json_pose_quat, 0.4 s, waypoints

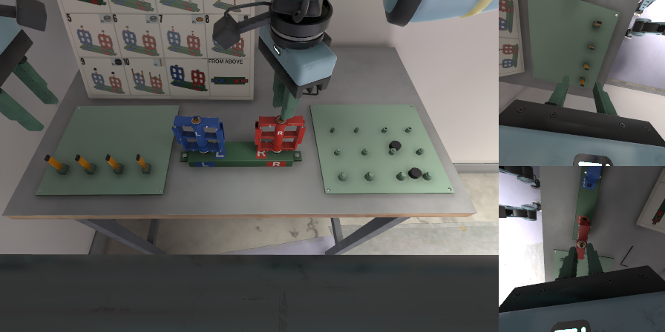R 470 -56 151, 0 0 -100, 92 40 0, 18. L 448 324 166, 0 1 -100, -100 0 0, 45. Base. Head 0 60. Camera 190 0 442, 50 0 -87, 0 -100 0
{"right": {"position": [0.470, -0.056, 0.151], "rotation": [0.002, 0.547, 0.837, 0.001], "gripper": 0.018}, "left": {"position": [0.448, 0.324, 0.166], "rotation": [0.004, -0.708, 0.706, 0.006], "gripper": 0.045}, "base": [0.000, 0.000, 0.000], "head": [0.001, 1.049]}

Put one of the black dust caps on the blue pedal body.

{"right": {"position": [0.470, -0.055, 0.157], "rotation": [0.001, 0.420, 0.908, 0.001]}, "left": {"position": [0.448, 0.323, 0.165], "gripper": 0.046}, "head": [0.003, 1.048]}
